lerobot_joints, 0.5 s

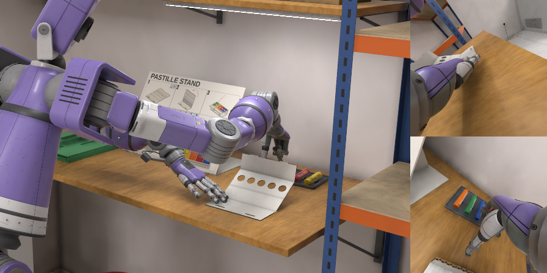R joints 87 42 -46 67 53 -70 14, 657 -330 928, -9 0 -100, 100 0 -9, 69, tips 15 -10 123, 15 104 124, 6 44 74, -10 41 67. L joints 89 6 -90 81 79 -38 -21, 420 -212 826, 0 -17 -98, -1 98 -17, 30, tips 55 -104 74, 27 -143 97, 4 -154 101, -18 -144 98. Torso joints 426. Base. Camera -1080 -1343 1561, 78 57 -27, 59 -80 2
{"right_j1.pos": 86.8, "right_j2.pos": 42.4, "right_j3.pos": -45.8, "right_j4.pos": 67.4, "right_j5.pos": 53.4, "right_j6.pos": -70.5, "right_j7.pos": 13.8, "right_grip.pos": 72, "right_thumb_x.pos": 15.1, "right_thumb_y.pos": -10.2, "right_thumb_z.pos": 123.5, "right_index_x.pos": 15.1, "right_index_y.pos": 104.0, "right_index_z.pos": 124.1, "right_middle_x.pos": 6.0, "right_middle_y.pos": 43.7, "right_middle_z.pos": 74.1, "right_ring_x.pos": -10.2, "right_ring_y.pos": 40.5, "right_ring_z.pos": 66.5, "left_j1.pos": 88.9, "left_j2.pos": 5.9, "left_j3.pos": -89.7, "left_j4.pos": 81.1, "left_j5.pos": 78.6, "left_j6.pos": -38.2, "left_j7.pos": -20.8, "left_grip.pos": 31, "left_thumb_x.pos": 55.5, "left_thumb_y.pos": -104.1, "left_thumb_z.pos": 74.2, "left_index_x.pos": 26.7, "left_index_y.pos": -143.2, "left_index_z.pos": 97.2, "left_middle_x.pos": 4.4, "left_middle_y.pos": -154.1, "left_middle_z.pos": 101.0, "left_ring_x.pos": -17.5, "left_ring_y.pos": -144.4, "left_ring_z.pos": 97.8, "t1.pos": 426.4, "forward.pos": 0.0, "left.pos": 0.0, "turn_left.pos": 0.0}

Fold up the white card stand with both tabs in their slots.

{"right_j1.pos": 86.2, "right_j2.pos": 48.3, "right_j3.pos": -46.2, "right_j4.pos": 77.8, "right_j5.pos": 55.8, "right_j6.pos": -74.0, "right_j7.pos": 18.7, "right_grip.pos": 62, "right_thumb_x.pos": 15.1, "right_thumb_y.pos": -4.1, "right_thumb_z.pos": 125.1, "right_index_x.pos": 15.1, "right_index_y.pos": 95.0, "right_index_z.pos": 126.0, "right_middle_x.pos": 6.0, "right_middle_y.pos": 43.7, "right_middle_z.pos": 74.0, "right_ring_x.pos": -10.2, "right_ring_y.pos": 40.5, "right_ring_z.pos": 65.5, "left_j1.pos": 89.8, "left_j2.pos": 4.6, "left_j3.pos": -90.9, "left_j4.pos": 79.4, "left_j5.pos": 78.2, "left_j6.pos": -41.1, "left_j7.pos": -19.3, "left_grip.pos": 15, "left_thumb_x.pos": 55.5, "left_thumb_y.pos": -104.1, "left_thumb_z.pos": 74.2, "left_index_x.pos": 26.7, "left_index_y.pos": -141.8, "left_index_z.pos": 98.8, "left_middle_x.pos": 3.5, "left_middle_y.pos": -128.7, "left_middle_z.pos": 122.0, "left_ring_x.pos": -17.5, "left_ring_y.pos": -142.5, "left_ring_z.pos": 100.0, "t1.pos": 424.5, "forward.pos": 0.0, "left.pos": 0.0, "turn_left.pos": 0.0}
